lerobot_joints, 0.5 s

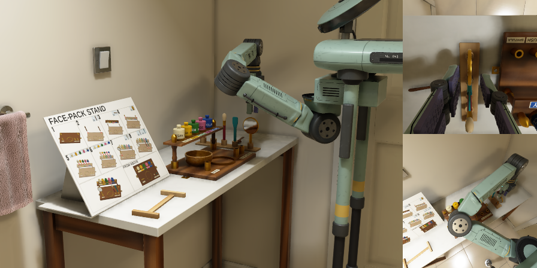R joints -43 116 62 117 54 100 -83, 545 -154 973, 0 0 -100, 2 100 0, 29. Torso joints 543. Base. Camera -208 1742 1324, 45 -87 -22, -89 -46 0
{"j1.pos": -42.8, "j2.pos": 116.4, "j3.pos": 62.4, "j4.pos": 116.7, "j5.pos": 53.7, "j6.pos": 100.1, "j7.pos": -82.5, "grip.pos": 25, "t1.pos": 543.4, "forward.pos": 0.0, "left.pos": 0.0, "turn_left.pos": 0.0}

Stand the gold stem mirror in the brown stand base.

{"j1.pos": -43.1, "j2.pos": 115.2, "j3.pos": 64.2, "j4.pos": 118.8, "j5.pos": 55.4, "j6.pos": 98.3, "j7.pos": -82.8, "grip.pos": 25, "t1.pos": 543.4, "forward.pos": -0.1, "left.pos": 0.2, "turn_left.pos": 0.0}
